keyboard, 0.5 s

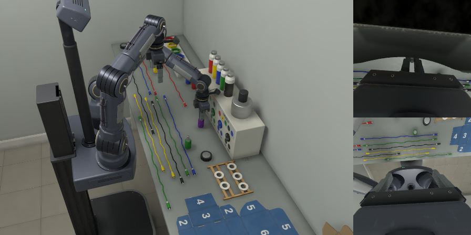R -86 830 1281, 0 100 0, 29 0 -96, 110. L 136 1225 1452, 0 100 0, 28 0 -96, 10. Base. Camera 1301, 0 65 76, 100 0 0

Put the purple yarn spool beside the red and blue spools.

L> a4 r92 w18 x10
